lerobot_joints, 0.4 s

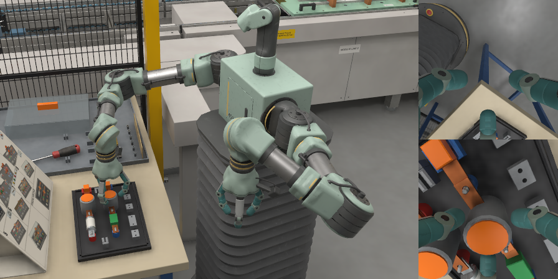R joints 79 27 -89 95 -134 105 106, 507 -106 929, 0 0 -100, -33 94 0, 52, tips 0 -34 146, 29 17 146, -29 17 146. L joints 95 78 -62 131 -128 150 57, 300 371 1159, 0 0 -100, 50 87 0, 47, tips 0 32 146, 27 -16 146, -27 -16 147. Torso joints 428. Base. Camera 805 1203 2027, -37 -74 -56, -90 43 3
{"right_j1.pos": 78.6, "right_j2.pos": 26.8, "right_j3.pos": -88.7, "right_j4.pos": 95.2, "right_j5.pos": -134.0, "right_j6.pos": 105.3, "right_j7.pos": 105.9, "right_grip.pos": 37, "right_thumb_x.pos": 0.0, "right_thumb_y.pos": -34.3, "right_thumb_z.pos": 146.5, "right_index_x.pos": 29.1, "right_index_y.pos": 16.8, "right_index_z.pos": 146.1, "right_middle_x.pos": -29.5, "right_middle_y.pos": 16.9, "right_middle_z.pos": 146.3, "left_j1.pos": 94.6, "left_j2.pos": 78.0, "left_j3.pos": -61.6, "left_j4.pos": 131.0, "left_j5.pos": -127.9, "left_j6.pos": 149.6, "left_j7.pos": 56.9, "left_grip.pos": 33, "left_thumb_x.pos": 0.0, "left_thumb_y.pos": 31.5, "left_thumb_z.pos": 146.2, "left_index_x.pos": 27.2, "left_index_y.pos": -15.7, "left_index_z.pos": 146.3, "left_middle_x.pos": -27.2, "left_middle_y.pos": -16.1, "left_middle_z.pos": 147.0, "t1.pos": 427.9, "forward.pos": 0.0, "left.pos": 0.0, "turn_left.pos": 0.0}

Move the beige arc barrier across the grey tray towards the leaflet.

{"right_j1.pos": 84.3, "right_j2.pos": 39.6, "right_j3.pos": -89.4, "right_j4.pos": 110.0, "right_j5.pos": -129.8, "right_j6.pos": 107.4, "right_j7.pos": 95.3, "right_grip.pos": 21, "right_thumb_x.pos": 0.0, "right_thumb_y.pos": -22.3, "right_thumb_z.pos": 146.5, "right_index_x.pos": 20.0, "right_index_y.pos": 10.9, "right_index_z.pos": 146.1, "right_middle_x.pos": -19.2, "right_middle_y.pos": 10.8, "right_middle_z.pos": 146.3, "left_j1.pos": 94.6, "left_j2.pos": 77.9, "left_j3.pos": -61.5, "left_j4.pos": 131.1, "left_j5.pos": -127.9, "left_j6.pos": 149.7, "left_j7.pos": 57.0, "left_grip.pos": 33, "left_thumb_x.pos": 0.0, "left_thumb_y.pos": 31.6, "left_thumb_z.pos": 146.2, "left_index_x.pos": 27.8, "left_index_y.pos": -16.1, "left_index_z.pos": 147.0, "left_middle_x.pos": -27.4, "left_middle_y.pos": -16.2, "left_middle_z.pos": 147.1, "t1.pos": 427.9, "forward.pos": 0.0, "left.pos": -0.1, "turn_left.pos": 0.0}
